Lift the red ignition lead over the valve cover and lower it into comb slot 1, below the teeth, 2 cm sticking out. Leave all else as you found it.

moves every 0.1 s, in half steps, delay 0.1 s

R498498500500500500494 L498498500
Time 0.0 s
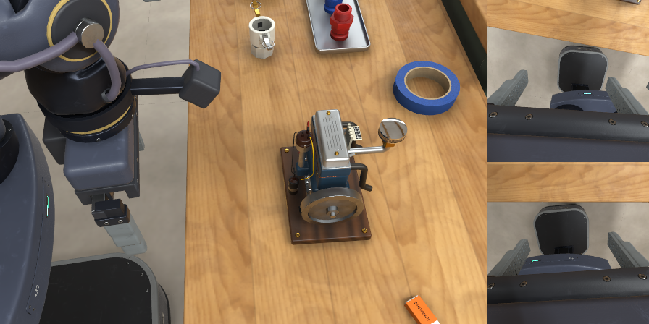C556 R467602308500600500515500401110e417525252 L469579373500600500515500401110e393525393

R503502506496490501500 L496498503
R510506517490476499483 L493500509
R518512528482462498500 L486500520
R523514535476452499488 L482498533
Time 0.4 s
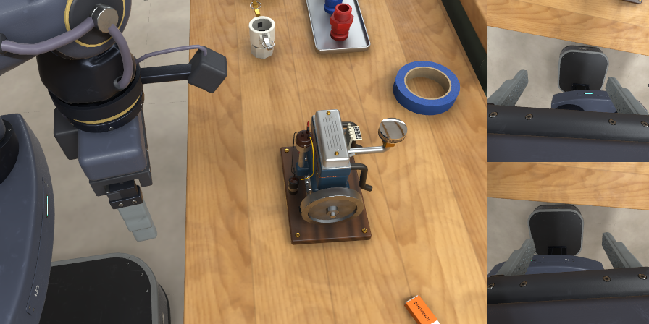C556 R469603311500600495526495404093e419525254 L468580374500600500515500401110e392525393

R525516539474444499500 L477498543
R527518539473442497489 L474498550
R527522539471440498500 L471498554
R527522539472442500490 L469498558
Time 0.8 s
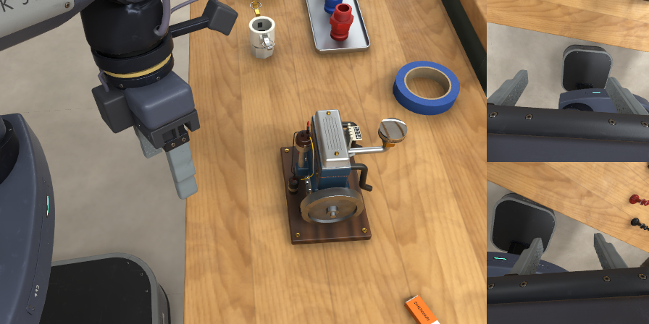C556 R475607319507597476562477425071e430528268 L463579384500600500515500401110e387525394

R527524539472442500500 L468500561
R529524537473442497489 L469500558
R527522535473442497500 L473498552
R527524535473440497489 L474498548
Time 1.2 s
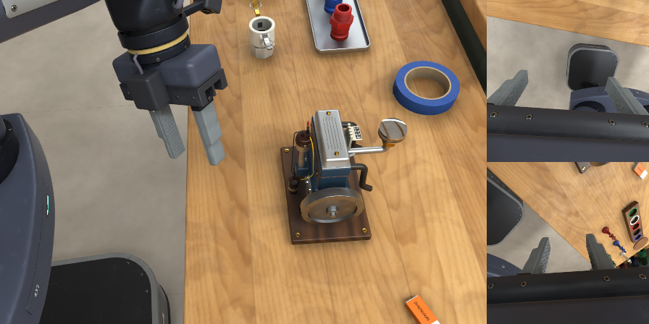C556 R482612327521590462587465465050e437532281 L457580397500600500515500401110e380525395

R527526535473442497500 L477498539
R528526533471440498489 L482498531
R528524531472442500500 L488498518
R528526529472440500490 L493498509
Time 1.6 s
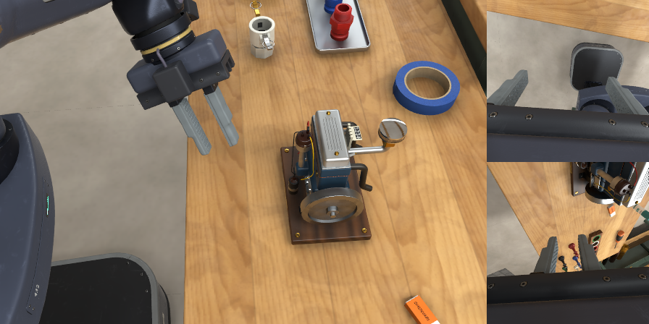C556 R488618335539581457592463513028e440537292 L453580405500600500515500401110e376526395

R528526527473442497500
R526526527473442497493
R525526525474440499500
R527524523474440499500
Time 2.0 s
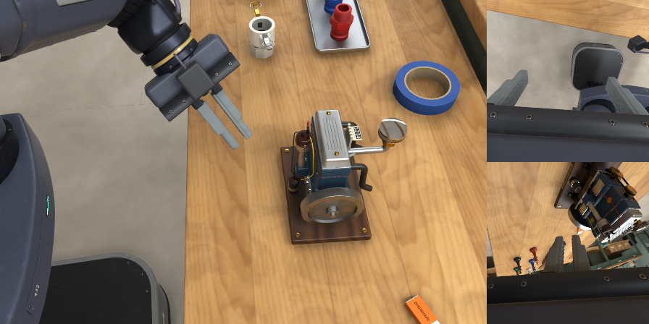C556 R494624341557573462576470557011e441541298 L453580406500600500515500401110e375526395

R527524519474440499500
R524524517473442497500
R526524517471442498500
R526522515474442499500e517506488
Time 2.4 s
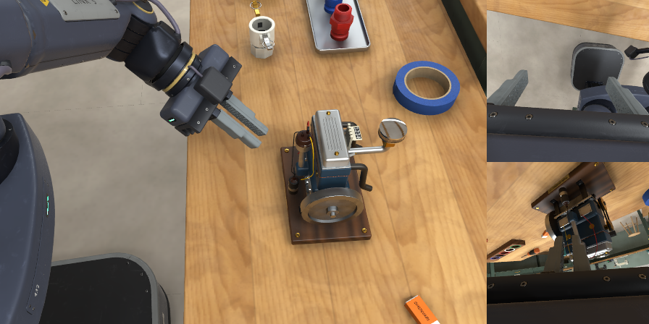C556 R500629346571566477543485589011e443542299 L453580406500600500515500401110e375526395

R524522511474442499500
R523520507474442499500
R521516503478450499500
R516514502480458499500
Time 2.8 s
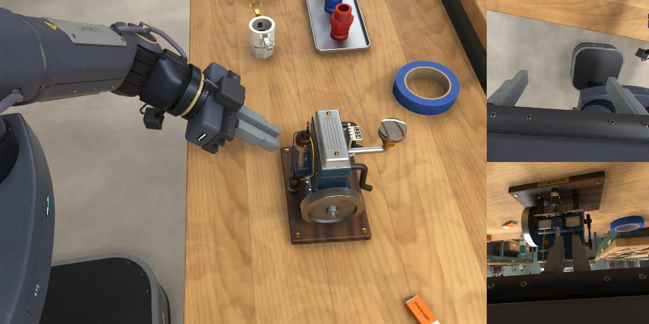C556 R506634348577563496502505600011e446543296 L453580406500600500515500401110e375526395

R510510501486470500500
hold
hold
hold
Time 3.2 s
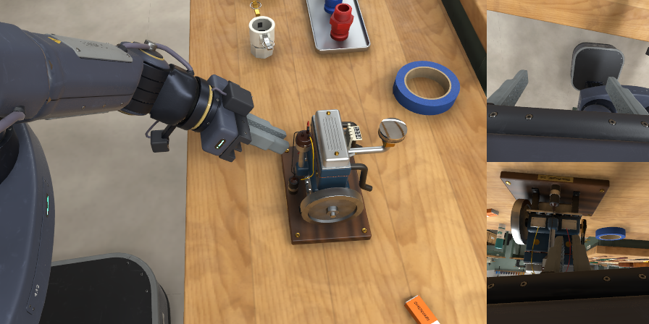C556 R508636349577563504485513598011e447543294 L453580406500600500515500401110e375526395

hold
hold
R497496496 L497496494
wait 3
R506506499
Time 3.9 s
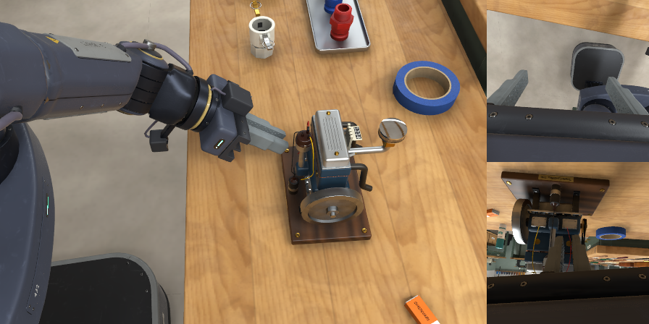C556 R508636349577563504485513598011e447543293 L453579406500600500515500401110e375526395

R516514500
R524518499
R526520501
R520518499
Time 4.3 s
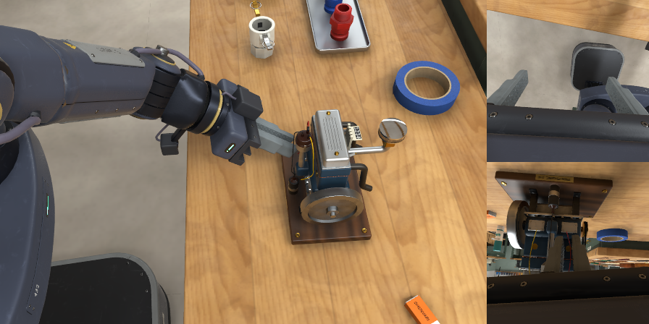C556 R512639349577563504485513598011e449545295 L453579406500600500515500401110e375526395

R514512500
R508506499
R504502499
R502500498
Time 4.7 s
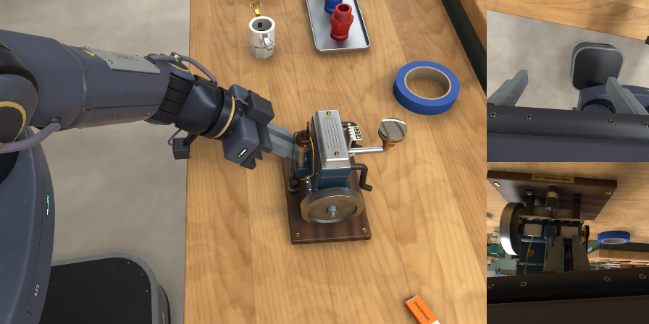C556 R515642349577563504485513598011e451548296 L453579406500600500515500401110e375526395

hold
hold
R498498498502500500489
hold
hold
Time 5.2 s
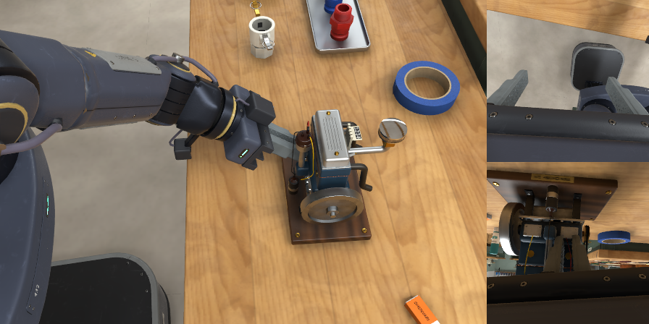C556 R515642349577563504485512598011e451548296 L453579406500600500515500401110e375526395

hold
hold
hold
hold
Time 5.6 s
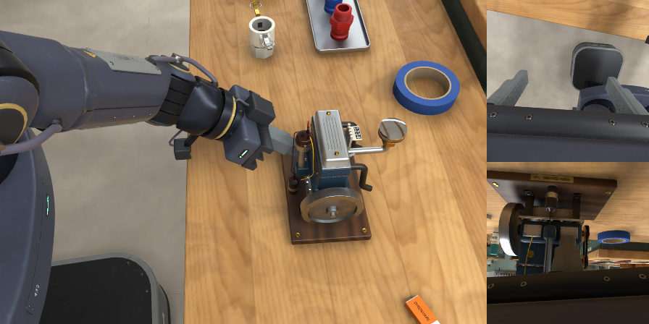C556 R515642349577563504485512598000e451548296 L453579406500600500515500401110e375526395

hold
R492494499504504499500
R482488500512512500500
R474482505526528501500
R471478508538540501500
R475476511545548502500
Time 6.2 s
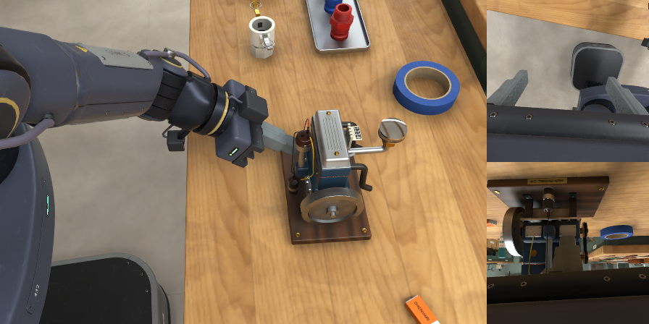C556 R512640350578563502495502600000e450547296 L453579406500600500515500401110e375526395

R483476512547550502500
R492476517547550502500
R496474519547550502500e503508508
R501470520547552502500
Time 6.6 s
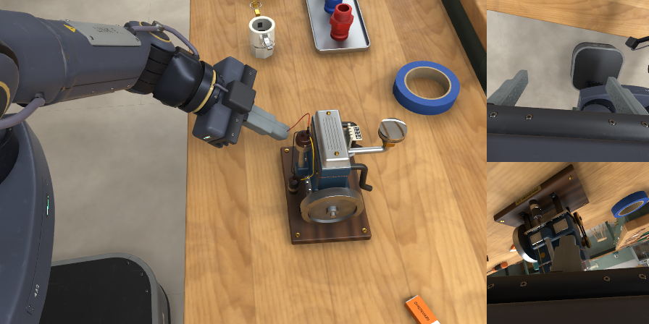C556 R509635353577564496531469590000e448546298 L453579406500600500515500401110e375526395

R504470516547550502500
R506468515547550502500
R512466513547552502500
R517466510547550502500
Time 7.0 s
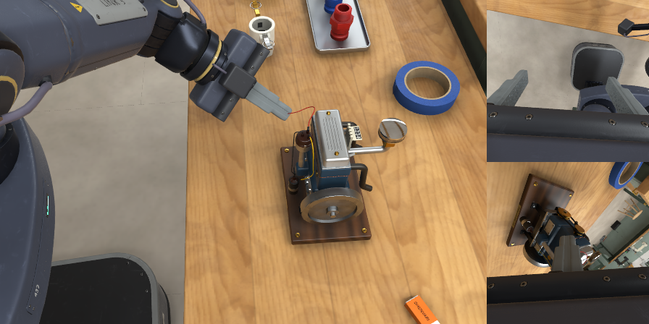C556 R509628358573568490560443556000e448547299 L453579406500600500515500401110e375526395

R525464509549550502500
R529466506547550502500
R533472506547550502500
R534478502547550502500
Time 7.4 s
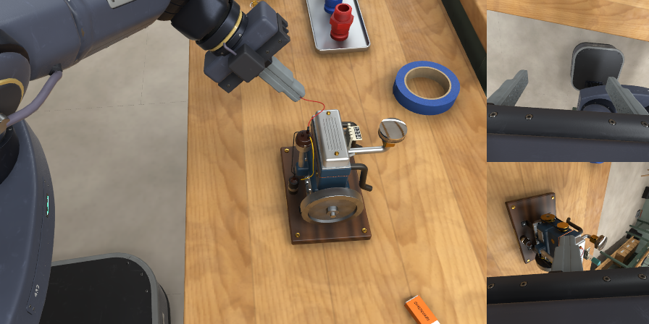C556 R515622360567573488574433508000e449548299 L453579406500600500515500401110e375526395

R538482495549550502500
R541486487549550502500
R544488478547550502500e522510481
R541492474547550502500e521510477
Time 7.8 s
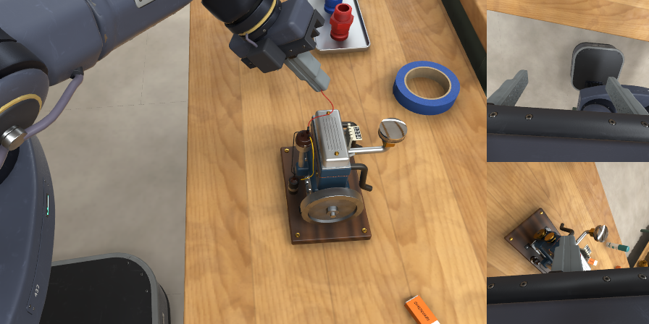C556 R523618359562578490568440458000e452550298 L453579406500600500515500401110e375526395

R539496473546550500500e517506476
R536498467548552500500
R532504464549550502500
R527510462547550502500
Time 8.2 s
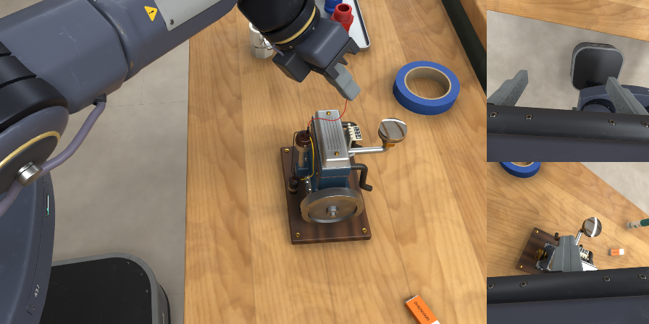C556 R532617354559581495544463418000e456551293 L453579406500600500515500401110e375526395

R523512463545548502500
R514512470536538501500
R509510479528530500500
R503506490516516500500
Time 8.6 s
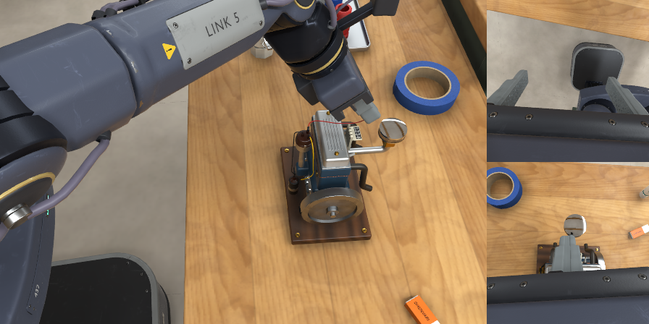C556 R537620347557582502513493401000e457550286 L453579406500600500515500401110e375526395

hold
R500498498500500500500
hold
hold
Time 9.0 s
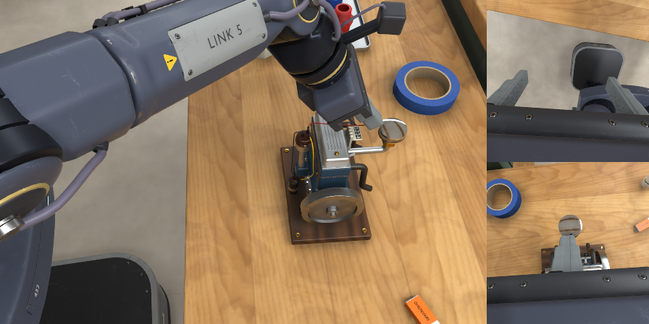C556 R538621346557582503506500400000e457550285 L453579406500600500515500401110e375526395

R498504500
R500510502
R500512502
R500510498
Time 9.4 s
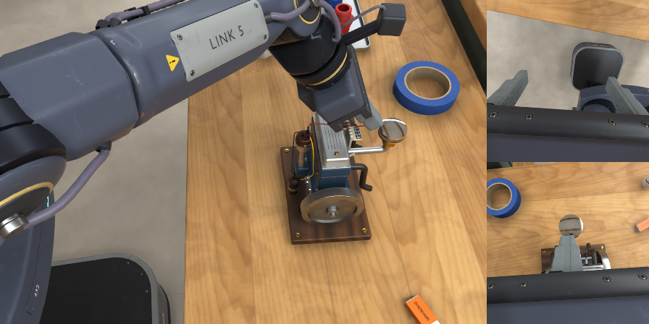C556 R538622346557582503506500400000e457550286 L453579406500600500515500401110e375526395

R497506494
R497502492
R493496495501500504500
R490494499499500510500
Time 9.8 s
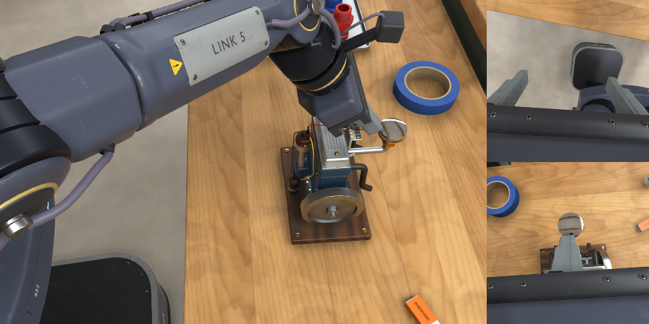C556 R538624346557582503506500400000e458551286 L453579406500600500515500401110e375526395

R488494500500500512500
R488494500500500512500
R486496500500500512500
R486498500499500510500
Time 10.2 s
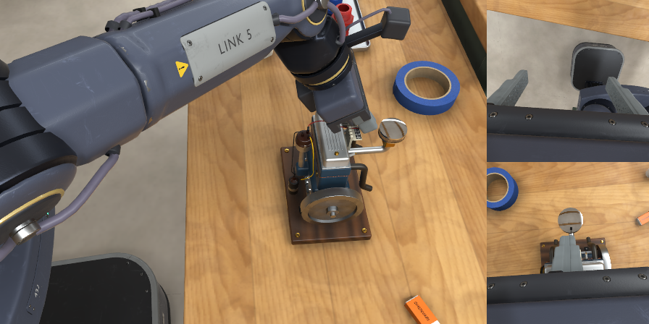C556 R536623346551586503506500400000e459551285 L453579406500600500515500401110e375526395

R488500498
R490500497
hold
hold
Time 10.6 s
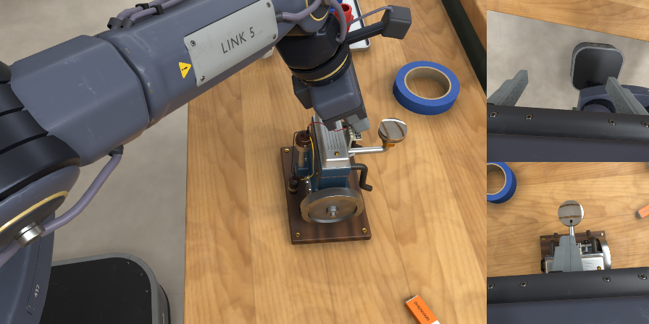C556 R534623346546589502506500400000e459552285 L453579406500600500515500401110e375526395

hold
R500498498500500500522
hold
hold
hold
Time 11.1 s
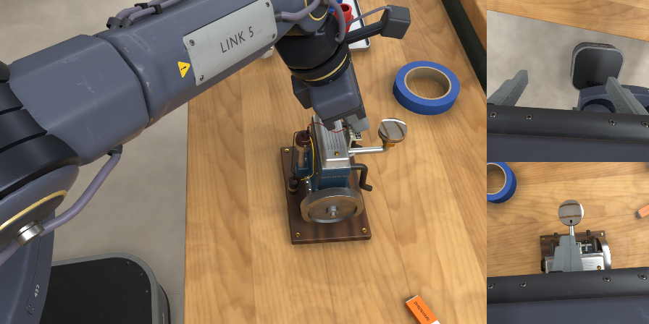C556 R534623346546589502506500400003e459552285 L453579406500600500515500401110e375526395

hold
hold
R498494498
R498484498
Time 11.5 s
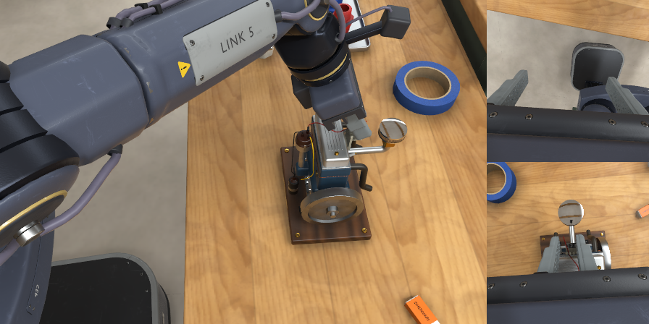C556 R534623346546589502506500400022e459552285 L453579406500600500515500401110e375526395

R496466499500500500511
R494450497
R486436498502500500527
R473432497
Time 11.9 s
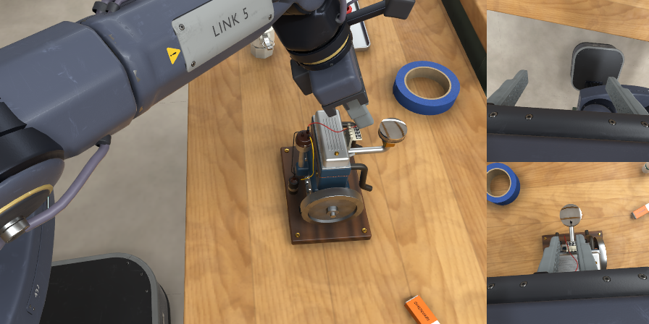C556 R533615346546589502506500400022e457550285 L453579406500600500515500401110e375526395

R467434496500500500538e480476484
R463444497
R471462496
R484482498
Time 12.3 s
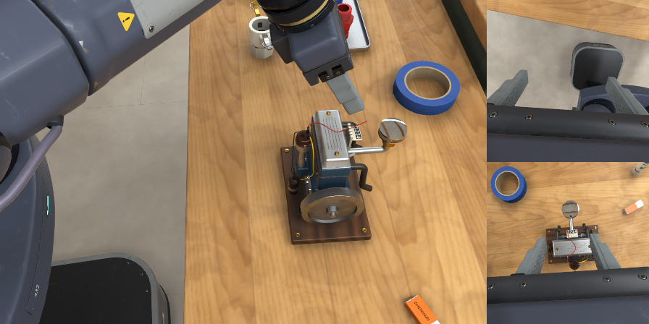C556 R526602346547588503506500400060e453544282 L453579406500600500515500401110e375526395

hold
hold
hold
hold
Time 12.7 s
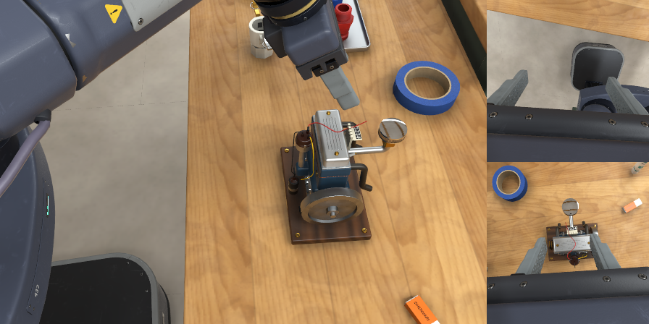C556 R525601346546589503506500400060e452543281 L453579406500600500515500401110e375526395

hold
hold
hold
hold
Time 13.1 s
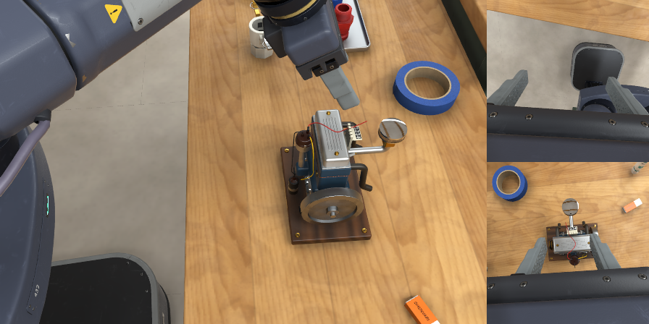C556 R525601346546589503506500400060e452543281 L453579406500600500515500401110e375526395

hold
hold
hold
hold
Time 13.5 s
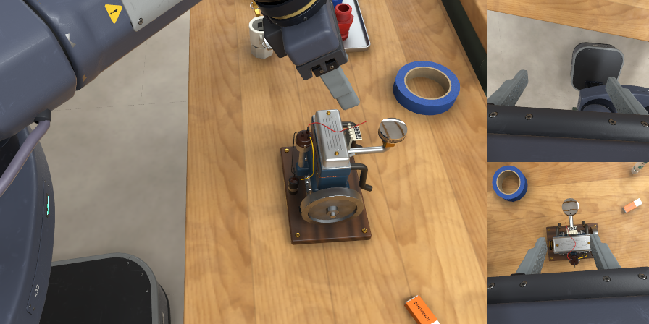C556 R525601346546589503506500400060e452543281 L453579406500600500515500401110e375526395

done
